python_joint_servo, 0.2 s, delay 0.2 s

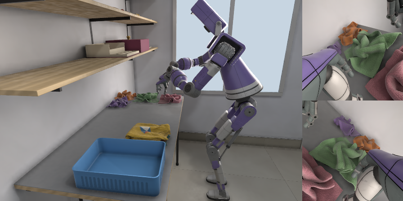R joints 56 59 -44 101 56 -52 13, 525 -275 104, 0 0 -100, 94 35 0, 27, tips 15 17 124, 15 76 125, 6 44 74, -10 40 66. L joints 57 3 -50 96 4 -86 41, 506 -68 104, 0 -1 -100, -98 20 0, 27, tips 15 -18 124, 15 -76 125, 7 -43 74, -10 -40 66. Torso joints 453. Base. Camera 205 1496 569, 23 -92 -32, -97 -23 -3
right.servo_j([0.982, 1.031, -0.766, 1.759, 0.977, -0.911, 0.222])
right.gripper.move(0.027)
right.move_thumb(0.015, 0.017, 0.124)
right.move_index(0.015, 0.076, 0.125)
right.move_middle(0.006, 0.044, 0.074)
right.move_ring(-0.010, 0.040, 0.066)
left.servo_j([0.987, 0.058, -0.868, 1.678, 0.072, -1.502, 0.713])
left.gripper.move(0.027)
left.move_thumb(0.015, -0.018, 0.124)
left.move_index(0.015, -0.076, 0.125)
left.move_middle(0.007, -0.043, 0.074)
left.move_ring(-0.010, -0.040, 0.066)
torso.move(0.453)
base.move(0.000, 0.000, 0.000)

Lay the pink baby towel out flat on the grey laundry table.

right.servo_j([0.938, 1.003, -0.770, 1.744, 0.890, -0.883, 0.297])
right.move_thumb(0.015, 0.017, 0.125)
left.servo_j([0.959, 0.030, -0.886, 1.612, 0.011, -1.457, 0.766])
left.gripper.move(0.026)
left.move_thumb(0.016, -0.018, 0.124)
